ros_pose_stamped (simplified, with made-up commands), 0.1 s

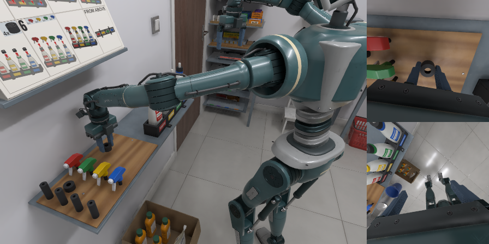R 411 69 355, 0 0 -100, 0 -100 0, 110. L 360 681 49, -1 1 -100, 49 -87 -2, 34. Base. Camera -356 733 611, 72 -40 -56, -48 -87 1
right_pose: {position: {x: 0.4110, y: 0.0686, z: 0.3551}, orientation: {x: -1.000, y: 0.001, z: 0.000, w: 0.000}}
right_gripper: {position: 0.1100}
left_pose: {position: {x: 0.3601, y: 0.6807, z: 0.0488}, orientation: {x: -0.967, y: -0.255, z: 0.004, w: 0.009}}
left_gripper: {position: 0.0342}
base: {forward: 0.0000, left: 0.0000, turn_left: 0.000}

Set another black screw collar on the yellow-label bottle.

right_pose: {position: {x: 0.4110, y: 0.0686, z: 0.3551}, orientation: {x: -1.000, y: 0.001, z: -0.001, w: 0.001}}
left_pose: {position: {x: 0.3521, y: 0.6343, z: 0.0727}, orientation: {x: -0.948, y: -0.318, z: 0.006, w: 0.004}}
left_gripper: {position: 0.0258}
